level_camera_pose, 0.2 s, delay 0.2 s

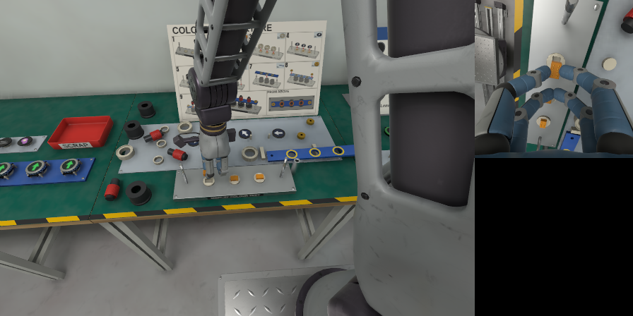R -64 478 347, -7 100 -6, -29 4 96, 10, tips 18 -11 146, 18 15 146, -18 5 145, -18 -6 145. Base. Head -4 51. Camera 546, 0 78 63, 100 0 0
R484619337493600494471504596010t500500500i500500500m500500500r500500500 B500500500 E500500

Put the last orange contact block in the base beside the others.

R484620337493600494471503596000t500509496i500484493m500486493r500514493
